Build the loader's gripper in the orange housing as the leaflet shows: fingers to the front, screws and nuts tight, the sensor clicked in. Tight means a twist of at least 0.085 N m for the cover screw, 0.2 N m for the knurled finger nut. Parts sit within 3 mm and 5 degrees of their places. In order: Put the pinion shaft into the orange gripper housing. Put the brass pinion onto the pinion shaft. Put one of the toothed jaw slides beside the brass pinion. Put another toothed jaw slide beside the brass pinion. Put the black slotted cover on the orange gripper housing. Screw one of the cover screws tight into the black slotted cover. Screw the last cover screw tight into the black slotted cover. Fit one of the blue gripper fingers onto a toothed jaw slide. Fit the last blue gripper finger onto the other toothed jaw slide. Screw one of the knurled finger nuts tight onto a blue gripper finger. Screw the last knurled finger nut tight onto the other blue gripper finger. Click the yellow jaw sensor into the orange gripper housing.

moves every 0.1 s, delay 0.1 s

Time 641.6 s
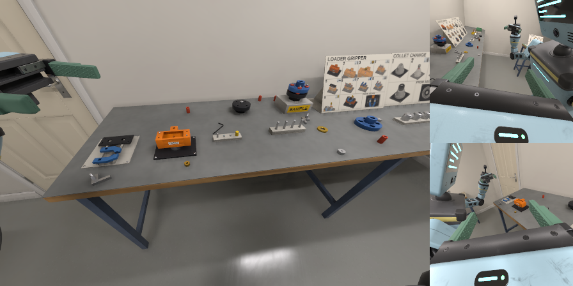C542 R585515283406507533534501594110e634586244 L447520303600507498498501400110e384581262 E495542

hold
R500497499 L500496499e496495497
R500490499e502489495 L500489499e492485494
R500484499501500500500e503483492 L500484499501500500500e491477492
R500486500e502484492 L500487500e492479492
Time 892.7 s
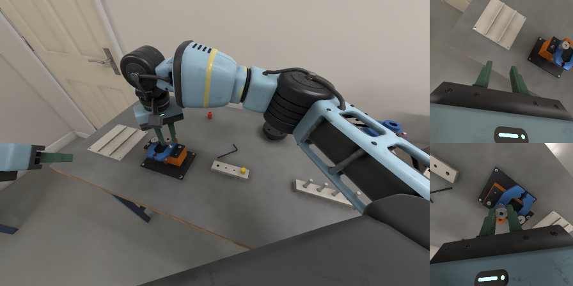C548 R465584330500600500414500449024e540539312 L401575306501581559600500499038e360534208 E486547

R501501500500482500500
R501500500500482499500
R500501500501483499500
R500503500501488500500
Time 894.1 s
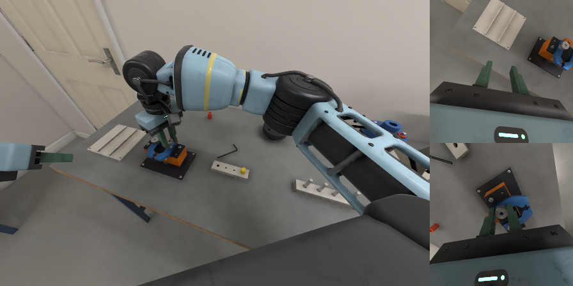C548 R466586331501600500443501418024e539540312 L401575306501581559600500499038e360534208 E486547

R500503501500490500500
R499506500
R499508500500499500500
R500506500
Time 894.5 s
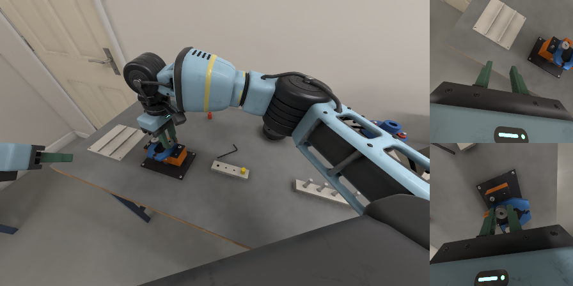C548 R466588331501600501453501412024e539541312 L401575306501581559600500499038e360534208 E486547

R501504500
hold
hold
R500501500499522500500
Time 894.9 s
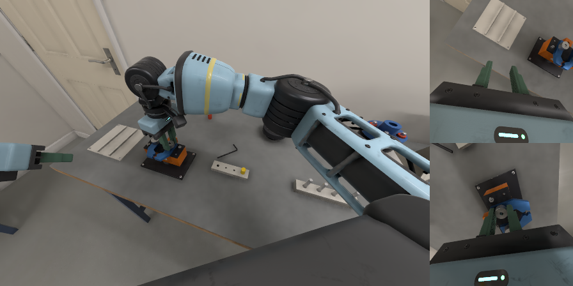C548 R465589331501600501453502412024e539541312 L401575306501581559600500499038e360534209 E486547

R500501500499544500500
R500501500500553500500
R500501500500554500500
R500501500499554500500
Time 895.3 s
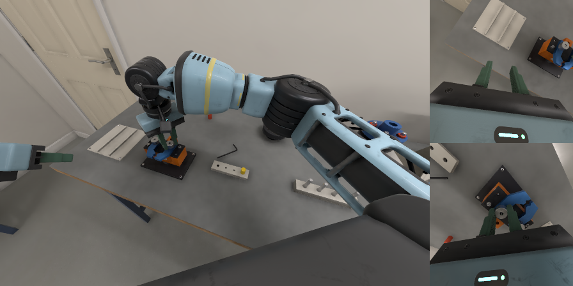C548 R465589331501600502411502455024e539541312 L401575306501581559600500499038e360534209 E486547

R500501500499554500500
R500501500499554500500e501497500
R500501500499554500500
R500501500499554500500
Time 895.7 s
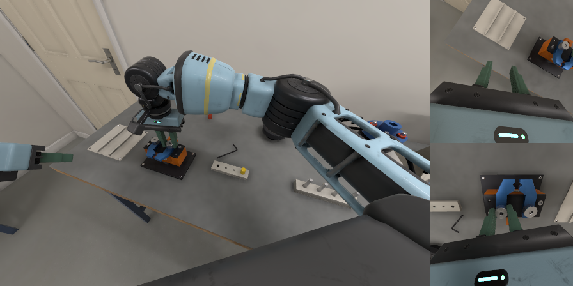C548 R465589331501600501405501532024e539541312 L401575306501581559600500499038e360534208 E486547

R500501500500554500500
R500501500500554500500
R500501500499554500500
R500501501499554500500
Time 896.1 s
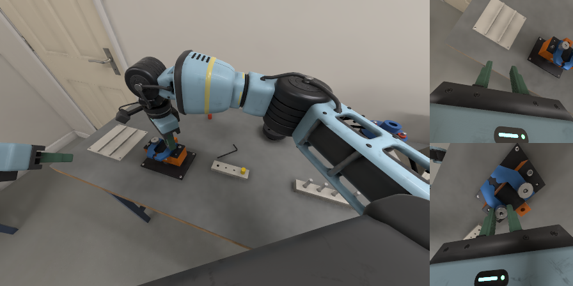C548 R465589331501600501448499586024e539541312 L401575306501581559600500499038e360534209 E486547

R500501501500550500500
R500501500500532500500
hold
hold
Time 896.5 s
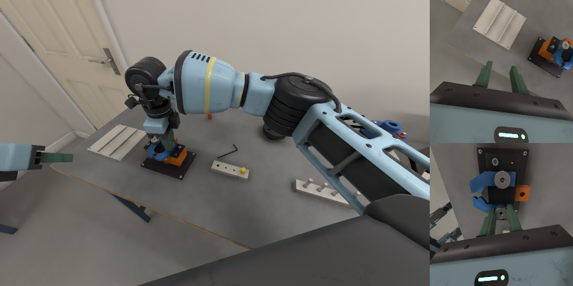C548 R466589331501600501514499599024e539541312 L401575306501581559600500499038e360534209 E486547

R500501501500500500500
hold
R500501501500503500500
R500501501500522500500
R500501501500542500500
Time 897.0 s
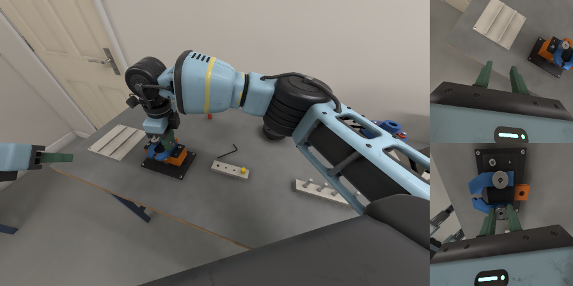C548 R465589331501600501520499598024e539541312 L401575306501581559600500499038e360534209 E486547

R500501501500551500500
R500501501500553500500
R500501501500554500500
R500501501500554500500
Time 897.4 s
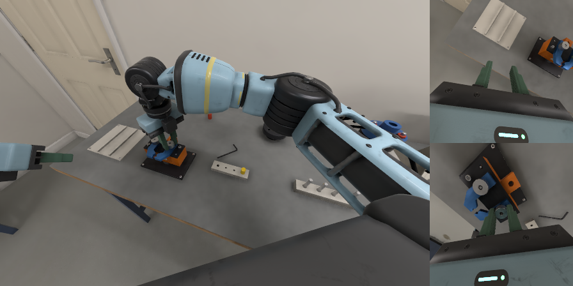C548 R465589331501600501581499559024e539541312 L401575306501581559600500499038e360534209 E486547

R500501501500554500500
R501501501500554500500
R501501501500554500500
R501501501499554500500
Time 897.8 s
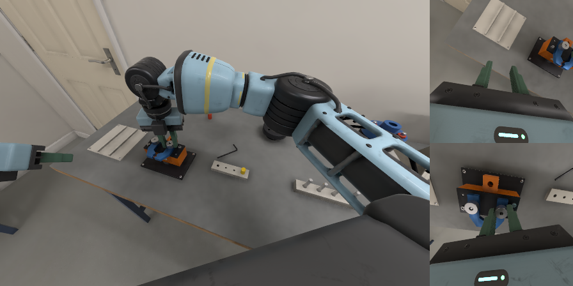C548 R466589331501600501600499493024e539540312 L401575306501581559600500499038e360534209 E486547

R501501501499554500500
R501501501500554500500
R501501501500554499500
R501501501500551499500
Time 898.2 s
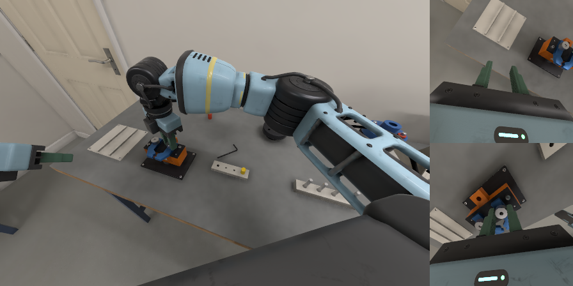C548 R466589331500600501565500424024e540540312 L401575306501581559600500499038e360534209 E486547

R501500501500532500500
R501500501500512500500
hold
hold
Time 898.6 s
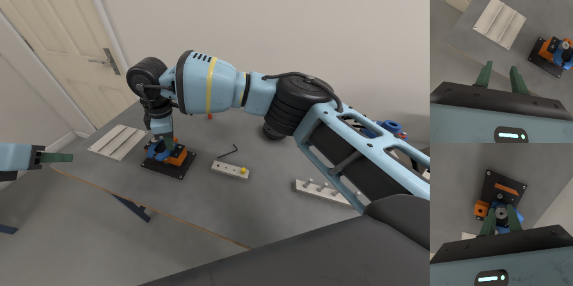C548 R466589331500600501521501402024e540540312 L401575306501581559600500499038e360534209 E486547

R501501501500500500510
R501501501500500500507
R500500500
hold
